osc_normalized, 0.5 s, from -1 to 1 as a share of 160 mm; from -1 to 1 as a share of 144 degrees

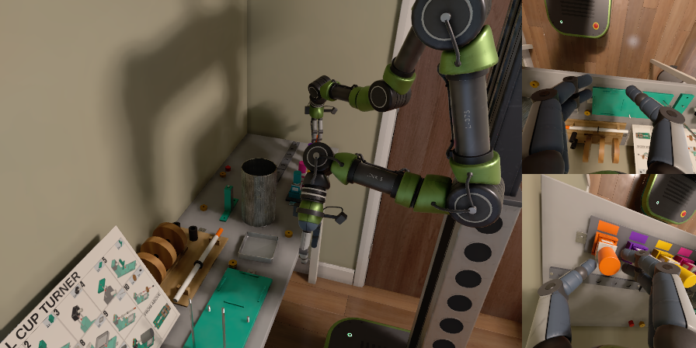R 430 -542 902, -6 12 -99, -37 92 14, 35, tips 0 -27 145, 12 25 147, -12 25 147. L 293 250 993, 0 0 -100, 0 100 0, 47, tips 0 33 145, 12 -31 147, -12 -31 147. Base. Camera 157 1104 1751, 25 -81 -53, -95 -30 2

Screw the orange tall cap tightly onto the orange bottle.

[-0.001, -0.004, 0.000, 0.000, 0.000, -0.003, 0.59, 0.000, 0.025, 0.000, 0.000, -0.032, 0.000, 0.000, -0.037, 0.000, 0.000, 0.000, 0.000, 0.000, 0.000, 0.000, 0.25, 0.000, 0.000, 0.000, 0.000, 0.000, 0.000, 0.000, 0.000, 0.000, 0.000, 0.000, 0.000]
